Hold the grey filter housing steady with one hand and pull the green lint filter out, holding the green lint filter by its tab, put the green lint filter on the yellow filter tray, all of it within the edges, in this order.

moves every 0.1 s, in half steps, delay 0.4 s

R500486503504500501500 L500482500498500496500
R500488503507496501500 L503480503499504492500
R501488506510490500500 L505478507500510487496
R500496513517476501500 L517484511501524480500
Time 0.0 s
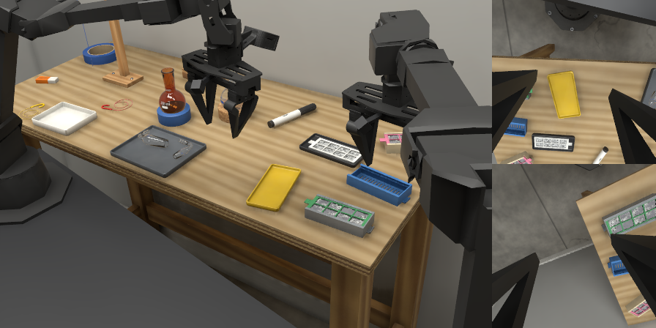C534 R543616410500600498428501569066 L481615443498600500428499570066

R499504517522462502500 L528494516500538474496
R496512523529448503500 L542506519500554469500
R497518526534440502500 L552518522501562464496
R496522530539434503500 L559532523499568463500
R497522532539432503500 L562542523499570463496
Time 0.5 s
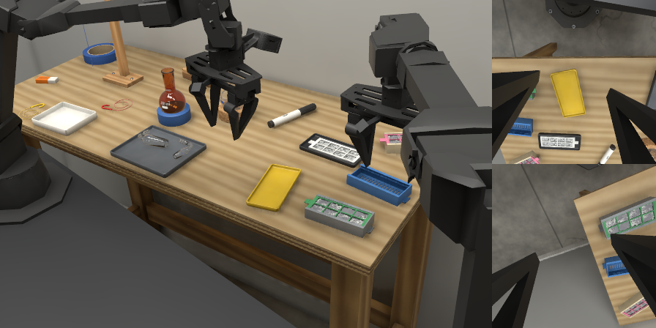C534 R543618412499600502420498560066 L483617444503600501437501578058

R498526534537430505500 L562550523501570464500
R496534536535432505500 L562554523501570464496
R496540536533432507500 L562556520500570466500
R496542536533432507500 L562558520500572466497
R496546536533432507500 L559552520500568469500
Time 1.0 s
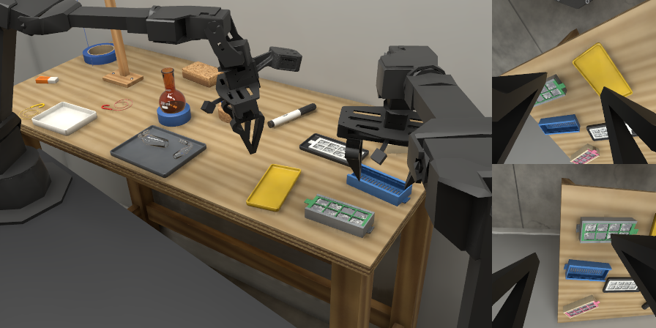C534 R542627418489597522401487508066 L496629448524597494488509599046

R496542536533432507500 L554544519500562469500
R496538536533432507500 L548530514499548473500
R497532539533432507500 L542514509498534477500
R498526537533434507500 L532500506497520485500
R501522537532440508500
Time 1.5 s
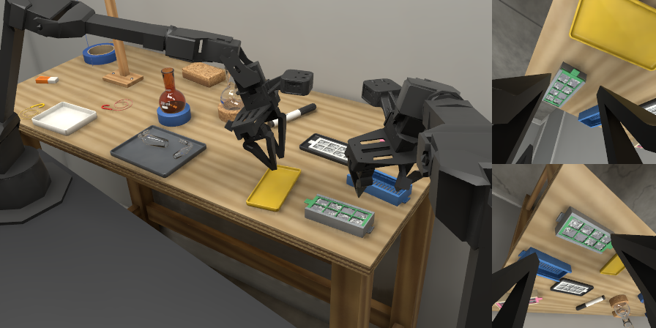C534 R541636424474591532409489459066 L506640451536591480537506593043

R500512531528452507500
R500506526521466507500
R499498520515480504500
hold
hold
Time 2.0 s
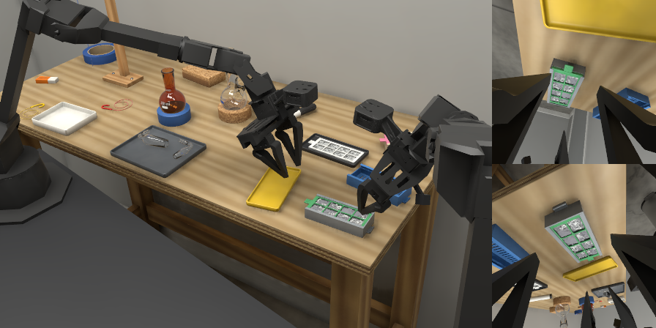C534 R540645430454583533441499419066 L510645452539588473552503585043

hold
L513482500501500493497
R499492514504500501500 L514488496
R495500519506500502500 L516498490504500493496
R488514524506500505500 L521512481505500494500
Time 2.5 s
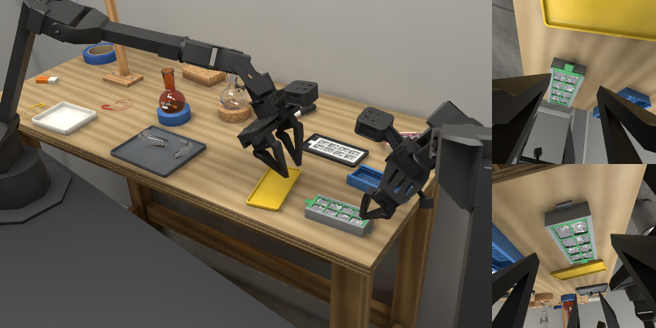C534 R540646431451581532447501416066 L510645452539588473552503586043

R481526529505500507500 L525522474505500497500
R481536523 L527524470505500497500
R482538516502500504500 L527520473505500497500
R487530513 L527514480504500498500
R491522508 L523508485501502498497
